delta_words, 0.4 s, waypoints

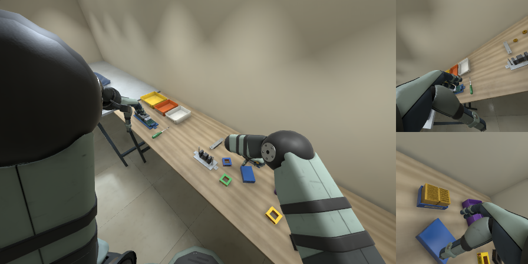R 280 588 380, 0 100 0, 100 0 2, 78, tips 13 -6 105, 20 84 106, 6 84 105, -9 34 55. L -227 306 383, 0 100 0, -21 0 -98, 81, tips 13 10 103, 18 -89 104, 3 -89 105, -11 -90 102. Base. Camera 684, 0 69 73, 100 0 0

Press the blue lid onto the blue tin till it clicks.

R left 3 down 24 near 6 cw 4 close 1t500500500i500500500r500500500 L right 0
